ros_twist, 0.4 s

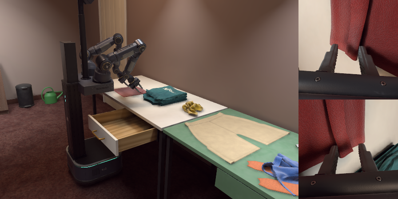R 468 -113 826, 67 -3 -74, 74 -2 67, 36. L 474 118 825, 66 -2 -75, -75 3 -66, 36. Base. Camera -679 -1948 1491, 53 78 -33, 83 -56 2

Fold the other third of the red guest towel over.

right_twist: {linear: {x: -0.107, y: 0.003, z: 0.078}, angular: {x: 0.03, y: 0.33, z: 0.00}}
right_gripper: {position: 0.036}
left_twist: {linear: {x: -0.107, y: 0.006, z: 0.079}, angular: {x: 0.01, y: 0.33, z: 0.00}}
left_gripper: {position: 0.036}
cmd_vel: {linear: {x: 0.000, y: 0.000}, angular: {z: 0.000}}
